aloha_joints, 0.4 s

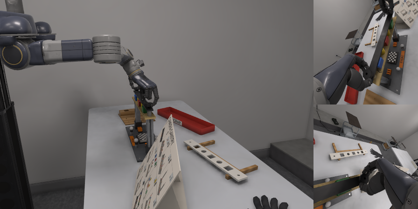R joints 14 91 -100 83 58 -94 113, 550 -86 1024, 0 -1 -100, 74 -67 0, 28, tips 16 25 124, 24 67 126, 6 68 125, -10 40 62, -21 40 56. L joints 62 82 -90 85 96 -54 -25, 547 264 1024, 0 1 -100, -73 68 1, 29, tips 15 -25 124, 24 -68 125, 6 -69 125, -10 -40 62, -21 -39 56. Torso joints 657. Base. Camera 334 -1144 1340, 22 93 -29, 97 -24 -2
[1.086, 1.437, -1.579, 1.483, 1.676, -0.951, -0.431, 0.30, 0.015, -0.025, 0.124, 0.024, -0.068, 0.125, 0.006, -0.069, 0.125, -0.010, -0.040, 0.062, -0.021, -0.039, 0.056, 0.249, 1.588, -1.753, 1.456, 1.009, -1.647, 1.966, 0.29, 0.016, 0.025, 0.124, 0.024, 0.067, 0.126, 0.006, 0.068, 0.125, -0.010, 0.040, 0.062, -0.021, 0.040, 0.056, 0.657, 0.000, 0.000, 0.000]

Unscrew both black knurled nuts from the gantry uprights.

[1.077, 1.532, -1.692, 1.702, 1.143, -0.906, 0.631, 0.14, 0.017, -0.036, 0.122, 0.023, -0.062, 0.123, 0.006, -0.062, 0.123, -0.010, -0.041, 0.057, -0.021, -0.040, 0.053, 0.473, 1.605, -1.762, 1.655, 0.925, -1.268, 1.476, 0.13, 0.016, 0.042, 0.120, 0.023, 0.059, 0.124, 0.006, 0.058, 0.122, -0.010, 0.041, 0.059, -0.021, 0.040, 0.054, 0.656, 0.000, 0.000, 0.000]
